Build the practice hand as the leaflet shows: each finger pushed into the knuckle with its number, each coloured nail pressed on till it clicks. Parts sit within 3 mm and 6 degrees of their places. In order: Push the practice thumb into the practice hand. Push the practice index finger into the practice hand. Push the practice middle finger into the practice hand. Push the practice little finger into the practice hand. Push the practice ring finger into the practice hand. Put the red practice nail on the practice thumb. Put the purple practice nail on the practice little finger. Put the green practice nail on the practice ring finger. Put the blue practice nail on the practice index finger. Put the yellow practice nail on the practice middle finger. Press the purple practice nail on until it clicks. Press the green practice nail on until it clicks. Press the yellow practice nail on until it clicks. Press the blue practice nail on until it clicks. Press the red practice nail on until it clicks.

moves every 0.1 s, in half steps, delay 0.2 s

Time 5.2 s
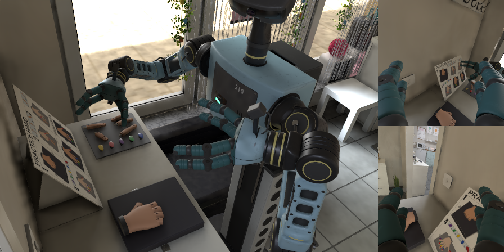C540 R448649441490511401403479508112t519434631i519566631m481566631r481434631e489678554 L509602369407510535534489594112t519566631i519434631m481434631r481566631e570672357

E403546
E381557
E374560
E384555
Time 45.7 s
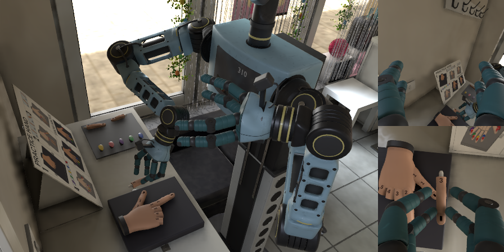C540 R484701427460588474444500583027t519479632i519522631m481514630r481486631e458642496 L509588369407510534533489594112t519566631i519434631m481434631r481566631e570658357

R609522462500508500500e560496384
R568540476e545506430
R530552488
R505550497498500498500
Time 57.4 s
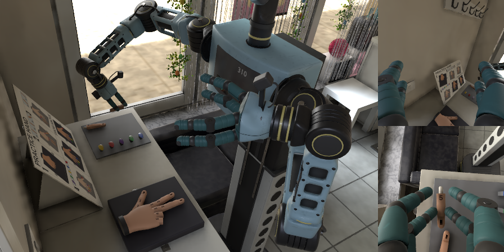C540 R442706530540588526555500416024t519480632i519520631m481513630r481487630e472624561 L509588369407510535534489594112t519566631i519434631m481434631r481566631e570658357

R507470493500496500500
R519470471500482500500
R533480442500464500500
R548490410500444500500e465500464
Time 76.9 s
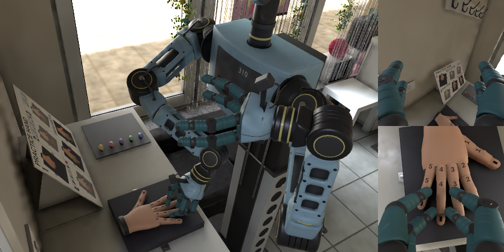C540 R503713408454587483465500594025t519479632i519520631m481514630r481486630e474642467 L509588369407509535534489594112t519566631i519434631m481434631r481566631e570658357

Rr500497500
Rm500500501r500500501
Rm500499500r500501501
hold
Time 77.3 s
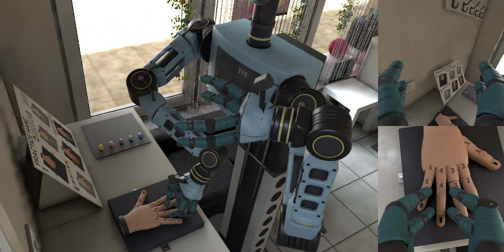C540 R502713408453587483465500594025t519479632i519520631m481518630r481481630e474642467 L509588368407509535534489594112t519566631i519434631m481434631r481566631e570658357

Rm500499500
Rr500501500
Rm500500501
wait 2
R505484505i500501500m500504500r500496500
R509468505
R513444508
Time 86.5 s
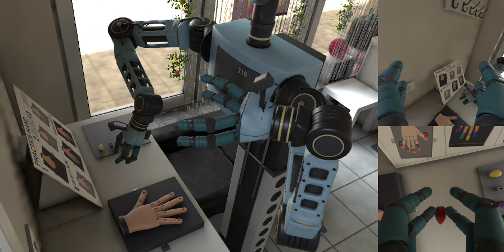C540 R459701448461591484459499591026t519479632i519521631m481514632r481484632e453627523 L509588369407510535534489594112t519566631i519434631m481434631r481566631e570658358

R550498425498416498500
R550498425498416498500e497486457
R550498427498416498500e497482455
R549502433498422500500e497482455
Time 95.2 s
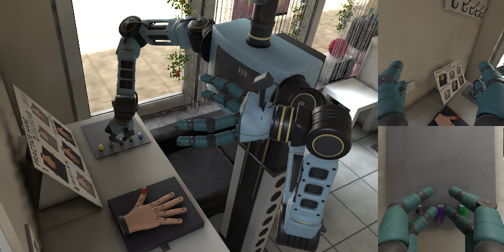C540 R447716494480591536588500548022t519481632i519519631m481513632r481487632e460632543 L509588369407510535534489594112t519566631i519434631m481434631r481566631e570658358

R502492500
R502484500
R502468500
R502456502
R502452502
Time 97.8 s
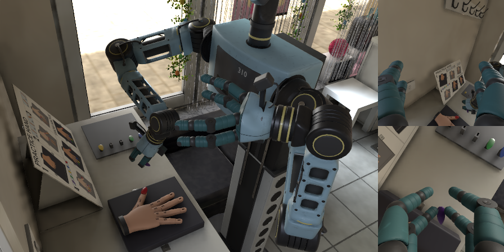C540 R476701444463591519543499590022t519481632i519519631m481513632r481487632e456636496 L509588369407510534533489594112t519566631i519434631m481434631r481566631e570658357

R578500374498454500500
R578500374498454500500
R578500376496454499500
R573498382496456497500
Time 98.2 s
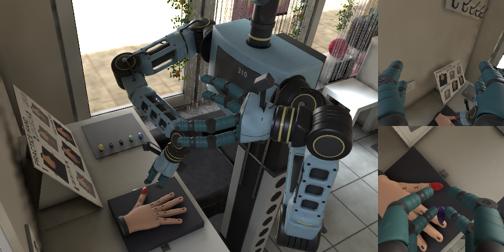C540 R489701422459591509518499598022t519481632i519519631m481513632r481487632e465637476 L509588368407510534533489594112t519566631i519434631m481434631r481566631e570658357

R567502393496460497500
R549520421496470499500
R532540450496480499500
R514548478
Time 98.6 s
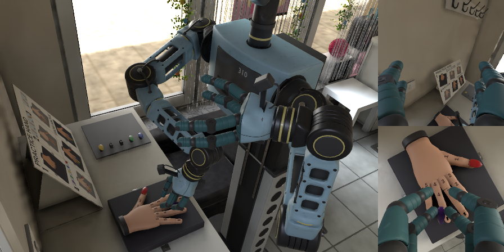C540 R500702403459591499496499600022t519481632i519519631m481513632r481487632e477636462 L509588368407510534533489594112t519566631i519434631m481434631r481566631e570658357

R503544492
R498530502
hold
hold
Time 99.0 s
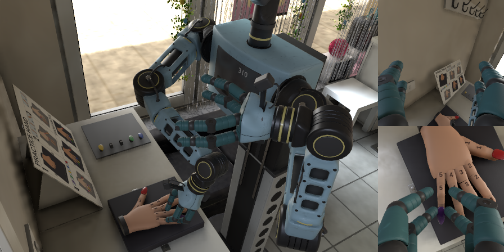C540 R502710400459591497491500600022t519481632i519519631m481513632r481487632e480639461 L509588369407510535534489594112t519566631i519434631m481434631r481566631e570658357

hold
hold
hold
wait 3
R499498504
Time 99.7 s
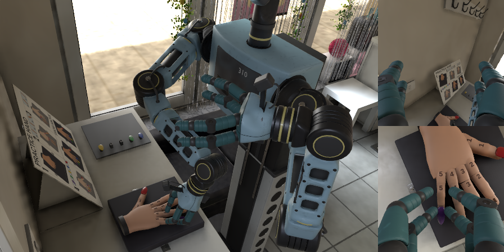C540 R502710400459591496491500600022t519481632i519519631m481513632r481487632e480640461 L509588368407509535534489594112t519566631i519434631m481434631r481566631e570658357

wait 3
R502502502
R502506502500498500500
R502508502
R502508502
R502506502
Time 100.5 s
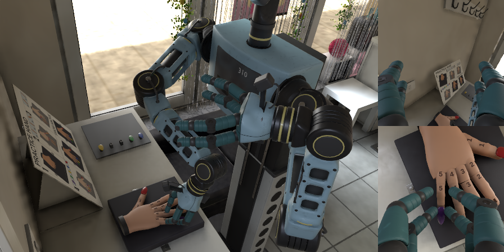C540 R502711400459591496491500600022t519481632i519519631m481513632r481487632e480640461 L509588368407509535534489594112t519566631i519434631m481434631r481566631e570658357

hold
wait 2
Rm500504500r500496500
Rm500505500r500495500
hold
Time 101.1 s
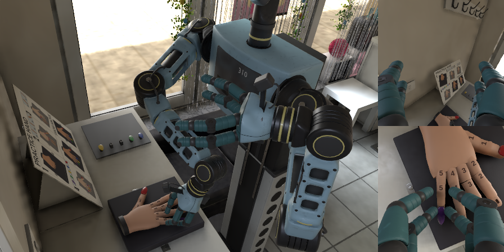C540 R502712400459591496490500600022t519481632i519519631m481513632r481487632e481640461 L509588368407509535534489594112t519566631i519434631m481434631r481566631e570658357

hold
Rm500500499r500500499
hold
hold
hold
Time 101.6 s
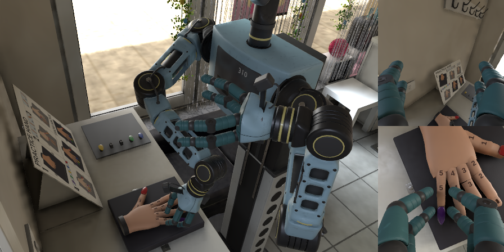C540 R502712400459591496490500600022t519481632i519519631m481517631r481483631e481640461 L509588368407509535534489594112t519566631i519434631m481434631r481566631e570658357

hold
R503484505t500499499m500503500r500497500
R505468505
R507446509500502500500
R505436521500506500500
R486448552500516500500
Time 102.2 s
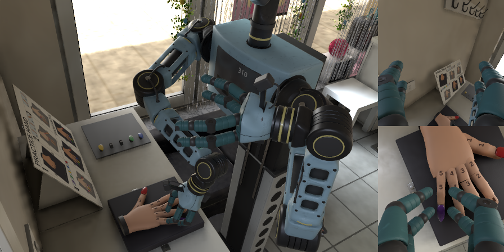C540 R503708400459591496491500600023t519480631i519519631m481519631r481481631e480639461 L509588368407509535534489594112t519566631i519434631m481434631r481566631e570658357

R462472587500528500500
R443490617502538500500
R433498633502544500500
R432500639502546500500e429484590
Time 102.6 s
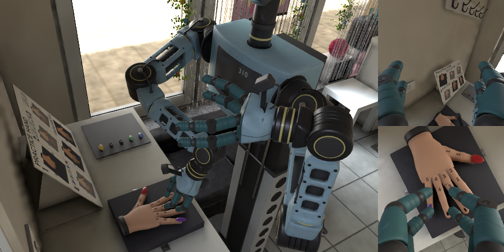C540 R498701411459591500503501600023t519480631i519519631m481520631r481480631e471636468 L510588368407509535534489594112t519566631i519434631m481434631r481566631e570658357

R432500641502548500500e434478597
R432500639504548501500
R434500642504548501500
R432500641504548501500
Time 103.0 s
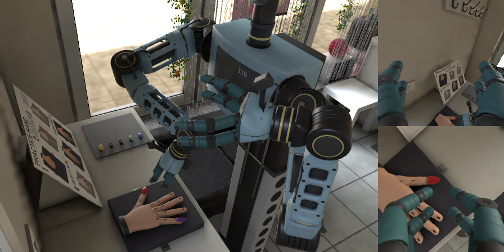C540 R486701434461591511529501596023t519480631i519519631m481520631r481480631e459634485 L509588369407509535534489594112t519566631i519434631m481434631r481566631e570658358

R431500643502548500500
R431500643502548500500
R433500643502548500500
R434500642504548501500
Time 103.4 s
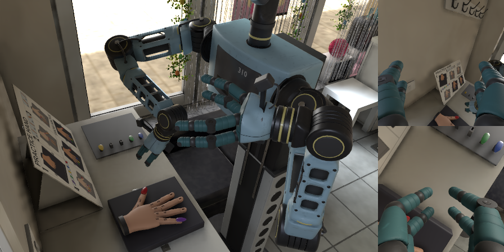C540 R475701458465591521554501584023t519480631i519519631m481520631r481480631e453632507 L509588369407509535534489594112t519566631i519434631m481434631r481566631e570658358

R436500642504548501500
R436500642502548500500
R436502638502548500500
R445514619502542500500
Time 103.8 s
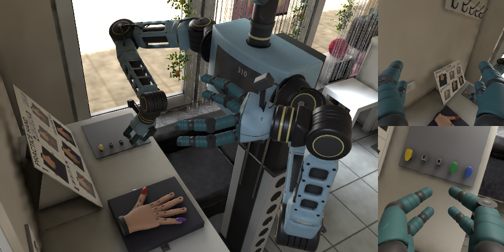C540 R464701481473591530574500567023t519480631i519519631m481520631r481480631e455628533 L509588369407509535534489594112t519566631i519434631m481434631r481566631e570658358

R457524595502532500500
R475536559502520500500
R487540530
R496530510
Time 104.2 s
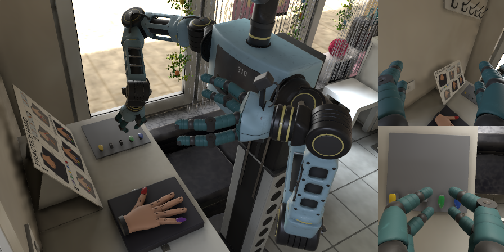C540 R456705498480591535586500550023t519480631i519519631m481520631r481480631e462627549 L509588369407510535534489594112t519566631i519434631m481434631r481566631e570658358

hold
hold
R504500503
hold
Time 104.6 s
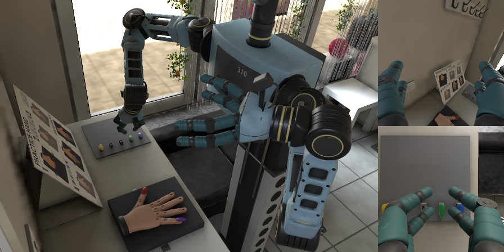C540 R455708499480591536587500549023t519480631i519519631m481520631r481480631e462628549 L509588369407510535534489594112t519566631i519434631m481434631r481566631e570658358

hold
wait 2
R502498498
hold
hold
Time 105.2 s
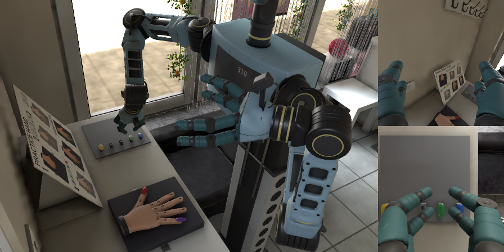C540 R455708499480591536587500549023t519480631i519519631m481520631r481480631e462628549 L509588369407510535534489594112t519566631i519434631m481434631r481566631e570658358

R502500500
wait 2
R504510501
R504520501500502500500
R504532501
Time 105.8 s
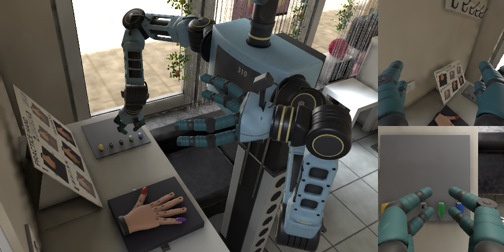C540 R455709499480591536587500549023t519480631i519519631m481520631r481480631e462628549 L509588369407510535534489594112t519566631i519434631m481434631r481566631e570658358

R502536500
R502534500
R502526502
R502516502
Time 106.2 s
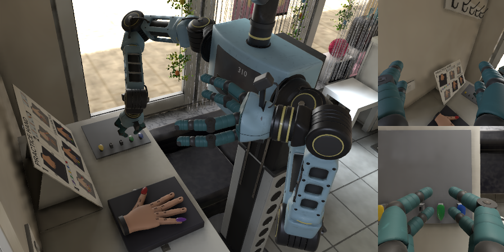C540 R456714499480591537588499548023t519480631i519519631m481520631r481480631e461630547 L509588369407510535534489594112t519566631i519434631m481434631r481566631e570658358

hold
hold
hold
Rm500496501r500504501
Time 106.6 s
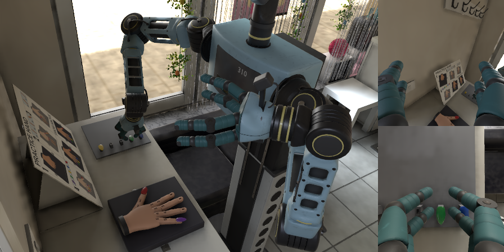C540 R456717499480591536588500548023t519480631i519519631m481520631r481480631e461631546 L509588369407510535534489594112t519566631i519434631m481434631r481566631e570658358

Rm500495500r500505500
Rm500495500r500506500
Rm500493499r500507499
Rm500494499r500507499
Rm500493499r500507498
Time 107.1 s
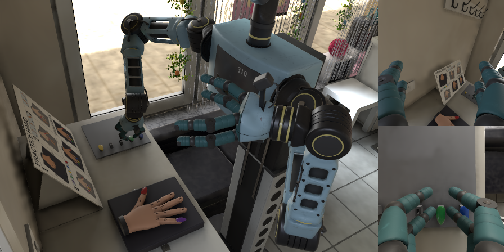C540 R455717499480591536588500548023t519480631i519519631m481515631r481485631e461631546 L509588369407510535534489594112t519566631i519434631m481434631r481566631e570658358

Rr500507498
Rm500493498
hold
hold
R502494500
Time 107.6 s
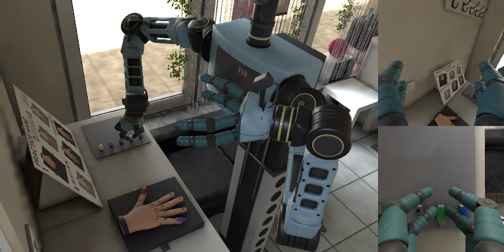C540 R456717499480591536588500548023t519480631i519519631m481514632r481486632e461631546 L509588369407510535534489594112t519566631i519434631m481434631r481566631e570658358

R502484500
R502468500
R502456500
R502452500
R502456502
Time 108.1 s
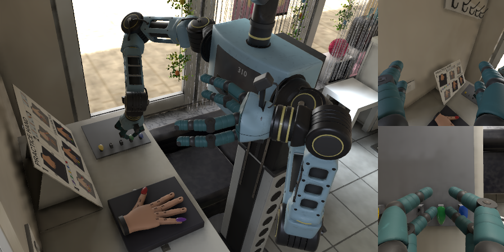C540 R456713499480591536588500548023t519480631i519519631m481514632r481486632e462629548 L509588369407510535534489594112t519566631i519434631m481434631r481566631e570658358

R502470502
R502486502500502500500
hold
hold
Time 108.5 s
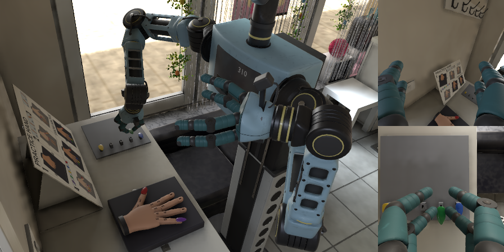C540 R456707499480591536588500548023t519480631i519519631m481514632r481486632e463628550 L509588369407510535534489594112t519566631i519434631m481434631r481566631e570658358

hold
R502482498
R505468493500496500500
R517466468500486500500
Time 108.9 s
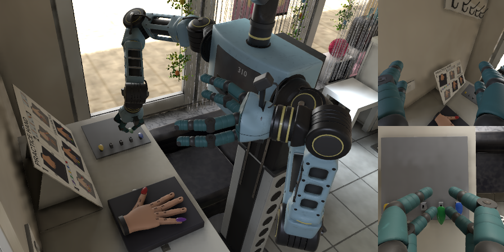C540 R456706499481591536588500548023t519480631i519519631m481514632r481486632e463627550 L509588369407510535534489594112t519566631i519434631m481434631r481566631e570658358

R532476438500472500500e468500442
R547488404502458500500
R557494379500446500500
R565498366500440500500
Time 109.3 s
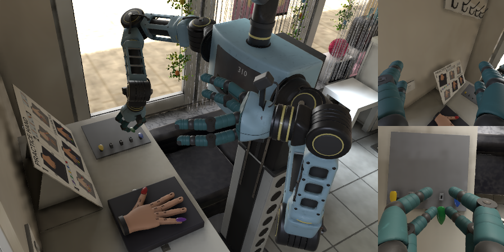C540 R459702490476591533581500559023t519480631i519519631m481514632r481486632e459627542 L509588369407510534534489594112t519566631i519434631m481434631r481566631e570658358

R570500361498438500500
R574500362498438500500
R576500362498438500500e497516348
R578498364498438500500
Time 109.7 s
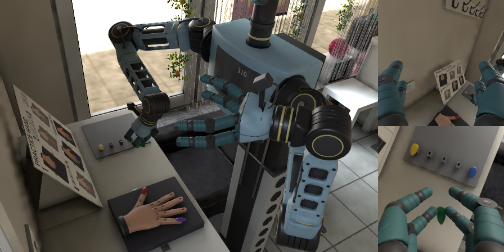C540 R470702467466591524556499583023t519480631i519519631m481514632r481486632e453632518 L509588369407510534533489594112t519566631i519434631m481434631r481566631e570658357

R579498367498438500500
R581498369498438500500
R583500369498438500500
R585500371498438498500
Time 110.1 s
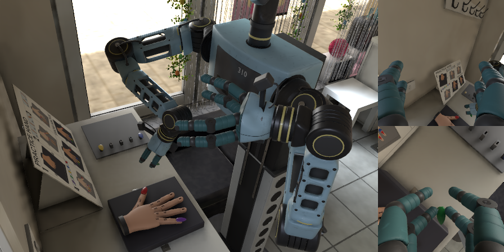C540 R483702444459591511523499597023t519480631i519519631m481514632r481486632e456634493 L509588368407510534533489594112t519566631i519434631m481434631r481566631e570658357

R585498371498438498500
R584498377496440497500
R578502389496444499500
R560518416496456499500
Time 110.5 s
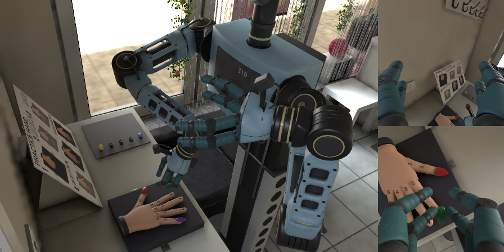C540 R497702421459591497488498599023t519480631i519519631m481514632r481486632e465634474 L509588368407510534533489594112t519566631i519434631m481434631r481566631e570658357

R541536444496470499500
R520546473
R508544489
R500532500
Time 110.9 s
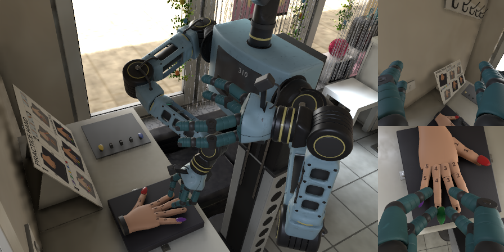C540 R505706409460591488468499595023t519480631i519519631m481514632r481486632e473636466 L509588368407510535534489594112t519566631i519434631m481434631r481566631e570658357

hold
hold
hold
hold
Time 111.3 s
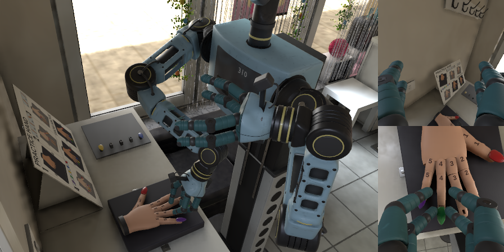C540 R505710409461591487468500595023t519480631i519519631m481514632r481486632e473637466 L509588368407510535534489594112t519566631i519434631m481434631r481566631e570658357

hold
hold
hold
R501498504
hold
hold
R499500504
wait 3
R502502502
R502506502
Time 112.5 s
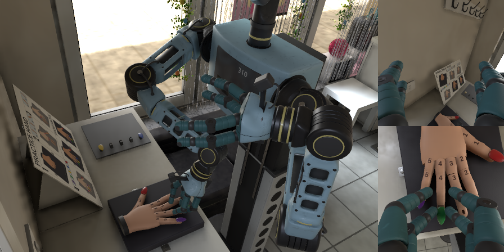C540 R505710409461591486468500595023t519480631i519519631m481514632r481486632e473637466 L509588368407509535534489594112t519566631i519434631m481434631r481566631e570658357

R502508502
R502508502
hold
R500502502
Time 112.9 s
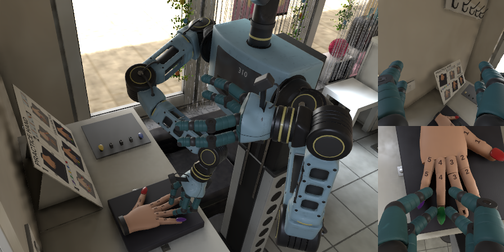C540 R505712409461591487468500595023t519480631i519519631m481514632r481486632e474638466 L509588368407509535534489594112t519566631i519434631m481434631r481566631e570658357

hold
hold
Rm500503500r500495500
Rm500504500
Rm500505500r500496499
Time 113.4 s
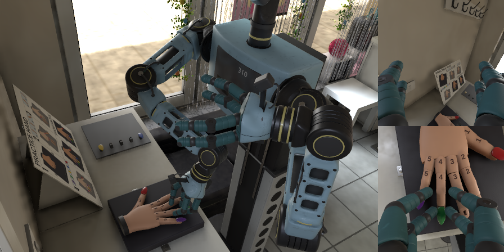C540 R505712409461591486468500595023t519480631i519519631m481514632r481486632e474638466 L509588368407509535534489594112t519566631i519434631m481434631r481566631e570658357

Rm500502500
Rr500500499
Rm500499499r500501500
hold
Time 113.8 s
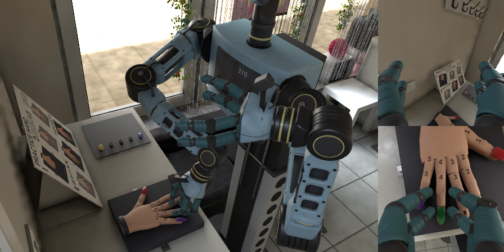C540 R505712409461591486468500595023t519480631i519519631m481517631r481483631e474638466 L509588368407509535534489594112t519566631i519434631m481434631r481566631e570658357

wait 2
R503486505i500501500m500503500r500497500
R505470505
R509448509m500503500
R507436519500504500500
R488448549500518500500
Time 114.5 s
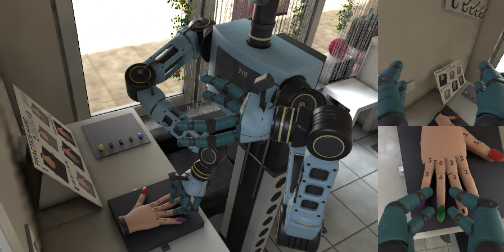C540 R506708409461591486468500595024t519480631i519520631m481519631r481480631e473636466 L509588368407509535534489594112t519566631i519434631m481434631r481566631e570658357

R467472580502534500500
R451490610502546500500
R440498626502554500500
R439500634502556500500
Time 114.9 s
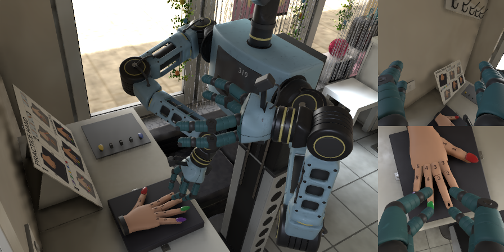C540 R502701420460591492482501598024t519480631i519520631m481520631r481480631e467634472 L510588368407509535534489594112t519566631i519434631m481434631r481566631e570658357

R438500636502558500500e449494593
R440500637502558500500e453478596
R441500635502558500500e458474603
R438500636504558501500
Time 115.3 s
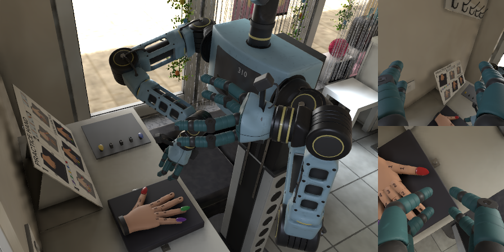C540 R492701442459591505514501599024t519480631i519520631m481520631r481480631e458633488 L509588369407509535534489594112t519566631i519434631m481434631r481566631e570658357

R438500636504558501500
R438500638502558500500
R440502638502560500500
R440502638502560500500
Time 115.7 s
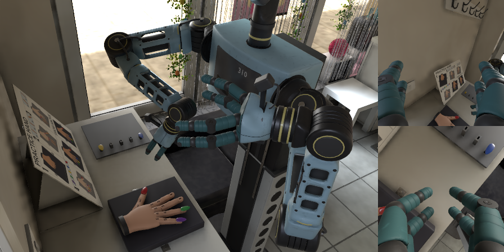C540 R481701464463591518545501589024t519480631i519520631m481520631r481480631e452630509 L509588368407509535534489594112t519566631i519434631m481434631r481566631e570658357

R442500637502560500500
R443500635502558500500
R446502629502556500500
R454514612502548500500
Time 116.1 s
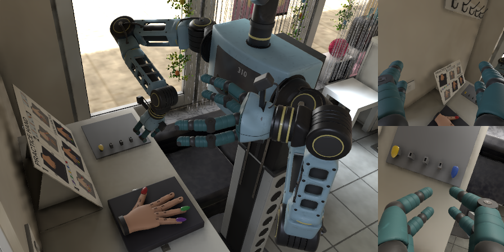C540 R471701487472592529572500569024t519480631i519520631m481520631r481480631e456627537 L509588369407509535534489594112t519566631i519434631m481434631r481566631e570658357

R464526588504536501500
R479536555504522501500
R490538527
R498528510
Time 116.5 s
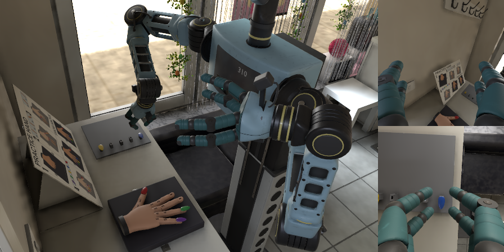C540 R465705503480591536586499551024t519480631i519520631m481520631r481480631e465626553 L509588369407510535534489594112t519566631i519434631m481434631r481566631e570658357

R502516502500502502500
hold
hold
hold
